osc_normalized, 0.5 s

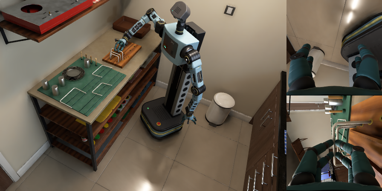R 426 -374 958, 79 58 -22, -20 -9 -98, 1, tips 19 -8 131, 19 9 130, -19 9 130, -19 -7 131. L -63 328 447, -31 -5 -95, 70 -68 -19, 112, tips 19 66 131, 19 -66 131, -19 -66 131, -19 66 131. Base. Camera 1107 1199 2128, -39 -58 -72, -88 47 10

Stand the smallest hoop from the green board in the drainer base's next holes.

[-0.007, 0.005, -0.040, -0.029, -0.018, -0.001, 1.00, 0.000, 0.000, 0.000, 0.000, 0.000, 0.000, 0.000, 0.000, 0.000, 0.000, 0.000, 0.000, 0.000, 0.000, 0.000, 0.000, 0.000, 0.000, -1.00, 0.000, 0.000, 0.000, 0.000, 0.000, 0.000, 0.000, 0.000, 0.000, 0.000, 0.000, 0.000, 0.000, 0.000, 0.000]
